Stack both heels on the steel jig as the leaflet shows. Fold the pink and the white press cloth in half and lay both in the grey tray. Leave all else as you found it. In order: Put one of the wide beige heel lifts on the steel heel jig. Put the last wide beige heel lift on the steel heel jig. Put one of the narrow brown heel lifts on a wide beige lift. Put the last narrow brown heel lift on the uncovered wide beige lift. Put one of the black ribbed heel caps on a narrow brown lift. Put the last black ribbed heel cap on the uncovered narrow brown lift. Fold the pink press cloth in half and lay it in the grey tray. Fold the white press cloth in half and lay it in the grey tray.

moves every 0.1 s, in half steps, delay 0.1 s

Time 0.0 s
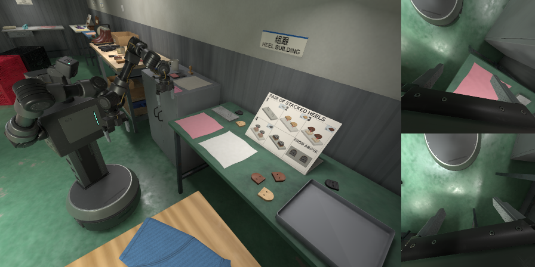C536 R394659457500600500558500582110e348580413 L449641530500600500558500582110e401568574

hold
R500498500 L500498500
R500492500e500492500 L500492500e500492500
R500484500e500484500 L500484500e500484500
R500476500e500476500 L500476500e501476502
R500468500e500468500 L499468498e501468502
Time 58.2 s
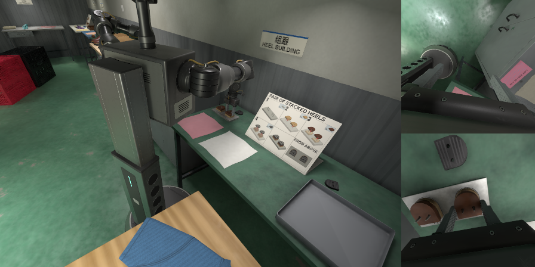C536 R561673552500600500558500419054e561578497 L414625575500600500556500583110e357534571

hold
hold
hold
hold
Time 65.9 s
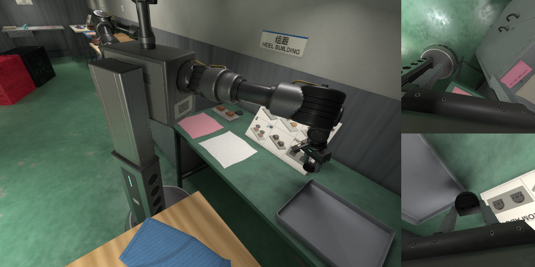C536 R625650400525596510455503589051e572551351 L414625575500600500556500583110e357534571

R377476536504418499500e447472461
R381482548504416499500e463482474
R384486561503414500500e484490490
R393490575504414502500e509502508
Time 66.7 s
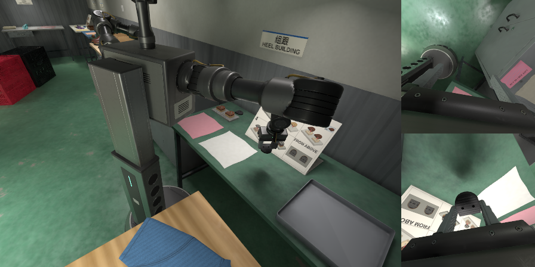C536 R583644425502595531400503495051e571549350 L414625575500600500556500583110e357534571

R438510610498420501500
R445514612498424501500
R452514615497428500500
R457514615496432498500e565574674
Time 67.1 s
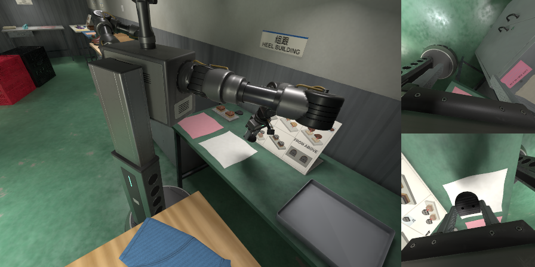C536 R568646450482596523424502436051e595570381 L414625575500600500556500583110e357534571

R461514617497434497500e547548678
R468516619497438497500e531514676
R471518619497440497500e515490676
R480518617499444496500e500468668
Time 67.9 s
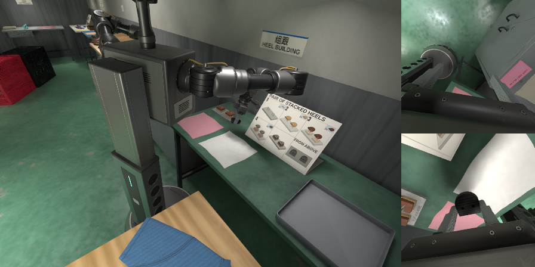C536 R558654501476597500501500400051e597568452 L414625575500600500556500583110e357534571

R496522622502456496500
R499522622503456495500
R501522621503458495500
R502522617503462495500
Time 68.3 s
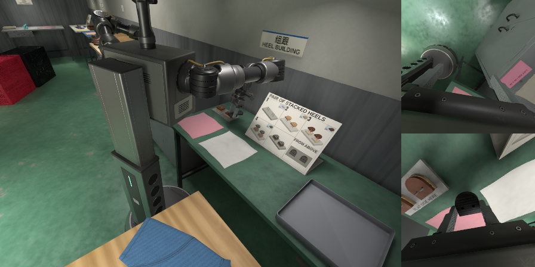C536 R558659526480598493534500406051e582568480 L414625575500600500556500583110e357534571

R506524611502466496500
R508522595502472496500
R506516570502480496500
R503510544503486497500
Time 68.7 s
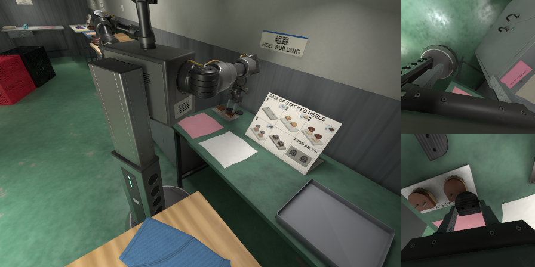C536 R560662546484598489553499415051e563570497 L414625575500600500556500583110e357534571

R501506520
hold
hold
hold
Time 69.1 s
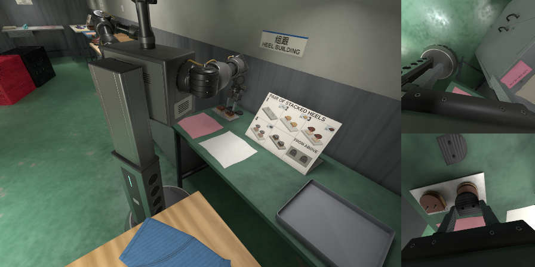C536 R560664553486598490558500419051e552573503 L414625575500600500556500583110e357534571

hold
hold
hold
hold
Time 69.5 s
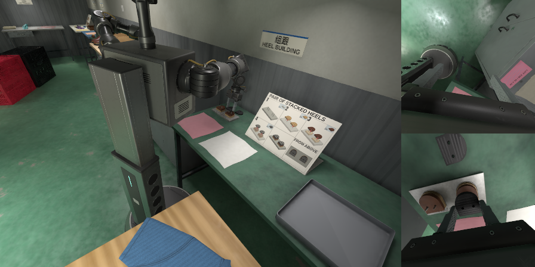C536 R560664552486598490558500419051e553573503 L414625575500600500556500583110e357534571

R500506497
R500514497
R499518498
R500516500
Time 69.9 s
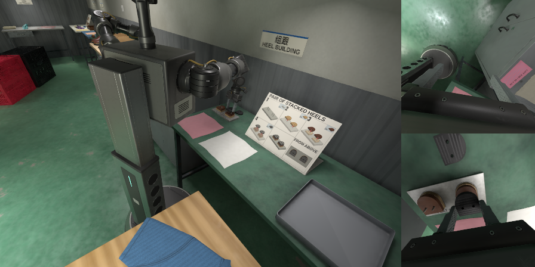C536 R560666552486598490558500419051e552575503 L414625575500600500556500583110e357534571

R500514500
R500512500
hold
hold
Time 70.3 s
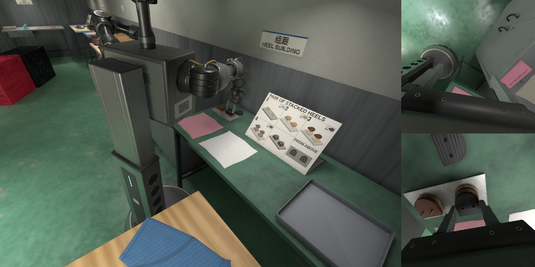C536 R560669552486598490558500419051e551577503 L414625575500600500556500583110e357534571

hold
R500506500
R500510500
R500512500
R502508499500500500521
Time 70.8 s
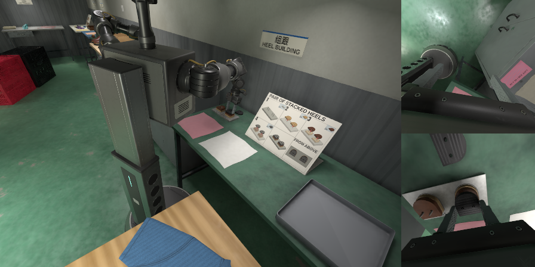C536 R560670552486598490558500419051e550578504 L414625575500600500556500583110e357534571

hold
R500500500
hold
R500498500
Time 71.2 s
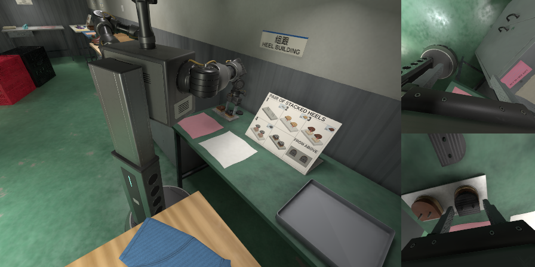C536 R560671552486598490558500419072e550579504 L414625575500600500556500583110e357534571

R501482502502500499500
R508464506503500495508
R533458525513498481500
R558464546523498468500
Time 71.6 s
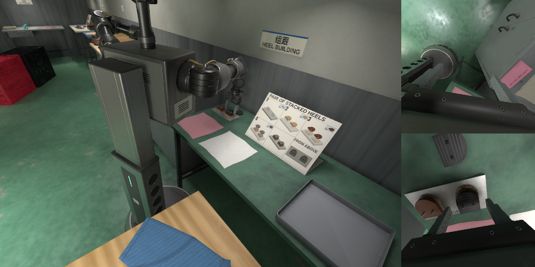C536 R562666553489599492558500419080e554573502 L414625575500600500556500583110e357534571

R576480562531498459500
R581498568534496457500
R570508557531496462500
R550506542524498473500
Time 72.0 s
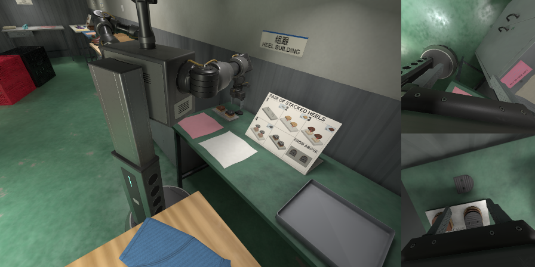C536 R575663564514598510560500420080e557571501 L414625575500600500556500583110e357534571

R527504524513500484500
R512502508505500493500
hold
hold
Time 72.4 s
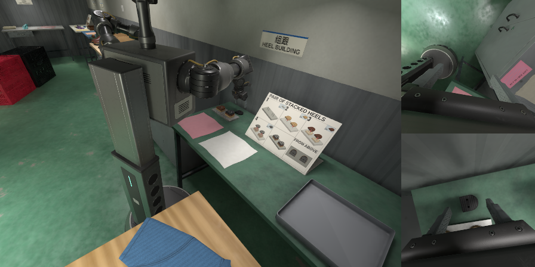C536 R583664570527594520560500420080e558572500 L414625575500600500556500583110e357534571

hold
hold
hold
R500520500
R500542500
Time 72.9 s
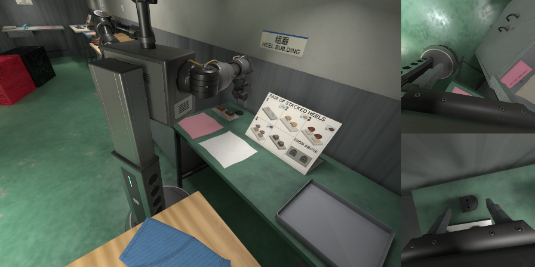C536 R583664570527594521560500420080e558572500 L414625575500600500556500583110e357534571

R498558501
R500560500
R500554500
R500542500502500499468
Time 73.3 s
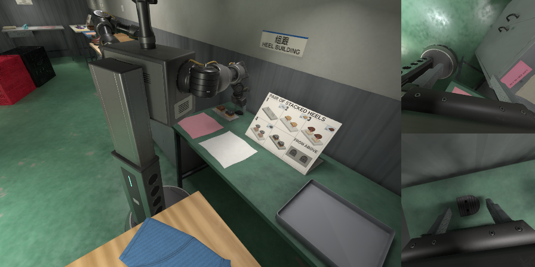C536 R583676570527594520560500420080e554581501 L414625575500600500556500583110e357534571

R500524500
R500510500
hold
hold
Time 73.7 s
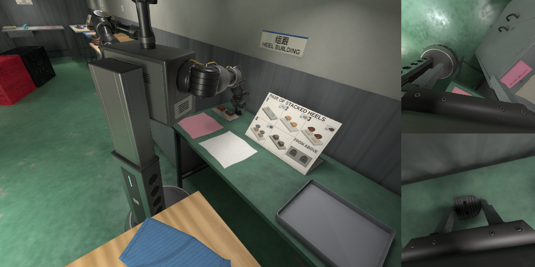C536 R583680570528594521560500420057e550587502 L414625575500600500556500583110e357534571

hold
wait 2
R500478500500500500490
R497452500500498500500
R490424500500486500500
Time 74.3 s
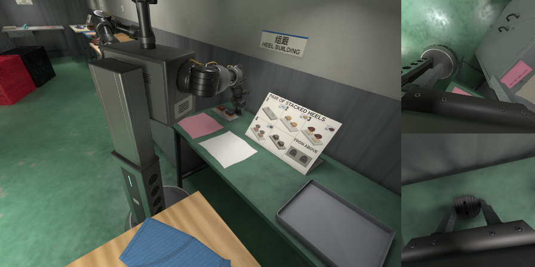C536 R583677570528594521561500420056e551586501 L414625575500600500556500583110e357534571

R478414502498470501500e550412485
R457436507498444501500e543424483
R437472508498424501500
R428494510500414503500e529478482
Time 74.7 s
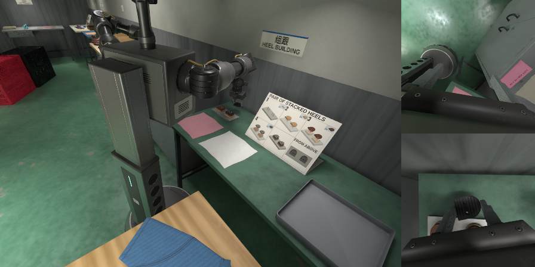C536 R576663571520594528581499442056e561570498 L414625575500600500556500583110e357534571

R428498510500410503500e520488486
R427502508501408502500e511494494
R428500507501410502500e502502499
R430502506500414500500e492514506
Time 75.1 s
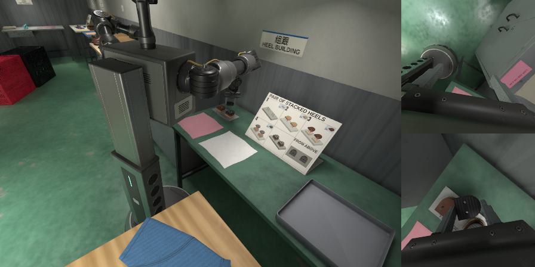C536 R559663573496594534599500511056e565566496 L414625575500600500556500583110e357534571

R434502505500422500500e483512511
R450502502500438500500
R466500502501456502500
R482498500500476503500
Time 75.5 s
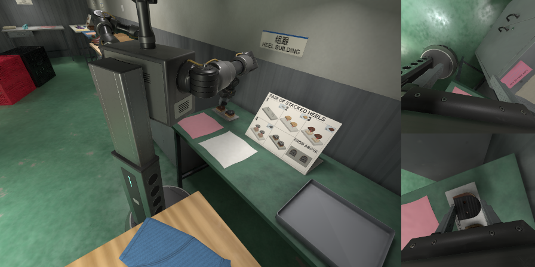C536 R548663575481594529584500555056e561568498 L414625575500600500556500583110e357534571

R494498499498490501500
R500500500
hold
hold
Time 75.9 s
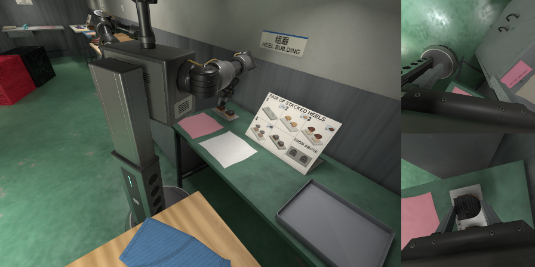C536 R547663575480594527581501559056e560568499 L414625575500600500556500583110e357534571

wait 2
R499506498502502499500
R497514500
R497518500
R499516498
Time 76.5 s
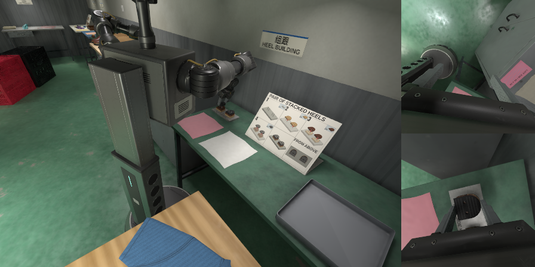C536 R547665575480594528582500558056e560569499 L414625575500600500556500583110e357534571

R502514499e502522499
R502512499
hold
R500502500
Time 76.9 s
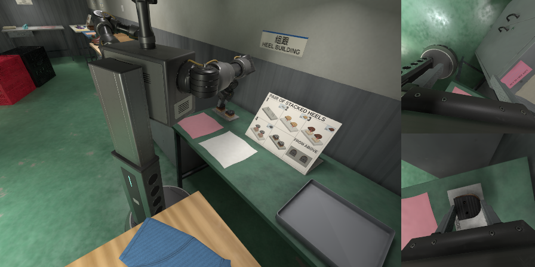C536 R547668574480594528582500558056e560572499 L414625575500600500556500583110e357534571

hold
hold
R500504500 L518508493500502500460
R500510500 L538518487500506500460
R500512500 L562530478500508500460
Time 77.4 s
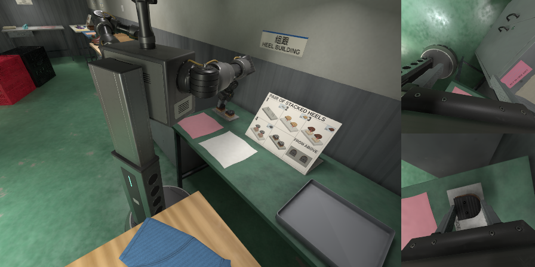C536 R546669574481594528582500558056e560574499 L416626574500600500557500582110e361534573

R500508500500500500520 L580538471500510500460e589518543
R502504499 L591544467500512500460
R502498499 L600550465500514500460
R500480497 L602550463500514500500
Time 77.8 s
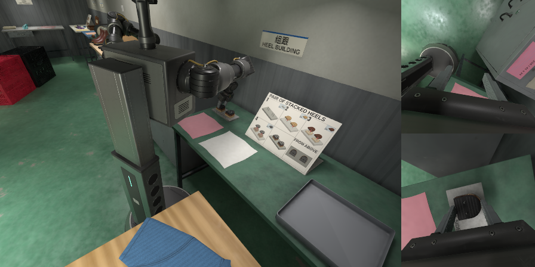C536 R547670574481594528582500558072e560574499 L433634568500600500563500578057e384538581

R496460488498500501500 L605550461499514498500
R483454457495502497500 L605550461500516497500
R469464422489502493500 L603550462502516499500e628534501
R458482395487500490500 L603550462502514499500e627536491
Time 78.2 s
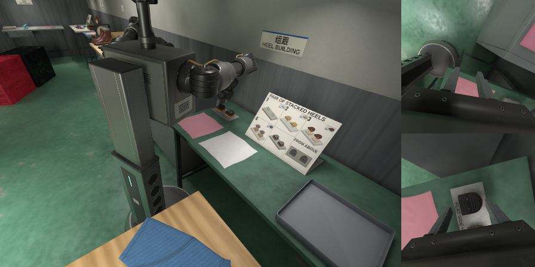C536 R545664571481595527582500557076e563568497 L452644561500600500570501571039e405543584

R457500381487500490462 L602550463500514500500e618538483
R451508374484502490500 L605552464499514498500e616542475
R451510374484502490500 L602550463500514497500
R451508374483500488500 L594546467502512499500
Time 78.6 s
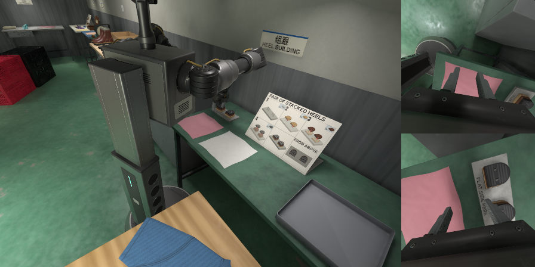C536 R534663544489598517583499556076e571560491 L477656551499600499578501563039e437554578

R451510374483500488500 L582542471502512499500
R452508381484502490500 L566532477502510499500
R457508391485502491500e480498516 L547522485502506499500
R466506414486502493500 L523510494
